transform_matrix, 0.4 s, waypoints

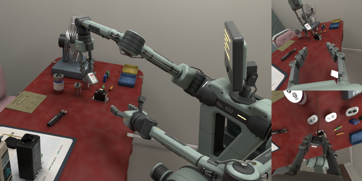R 355 -682 156, -7 12 -99, -99 -15 5, 34. L 372 -347 128, -25 -93 -28, -96 28 -5, 70. Camera 980 354 734, -61 -63 -48, -77 63 14
right matrix: 0.139 -0.988 -0.071 0.355 -0.981 -0.147 0.123 -0.682 -0.132 0.052 -0.990 0.156; gripper: 0.034
left matrix: -0.129 -0.959 -0.254 0.372 -0.255 0.280 -0.926 -0.347 0.958 -0.054 -0.281 0.128; gripper: 0.070

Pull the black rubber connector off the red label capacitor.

right matrix: -0.070 -0.985 -0.158 0.347 -0.867 -0.019 0.497 -0.634 -0.493 0.172 -0.853 0.106; gripper: 0.021
left matrix: 0.166 -0.986 -0.028 0.347 -0.027 0.024 -0.999 -0.435 0.986 0.167 -0.022 0.084
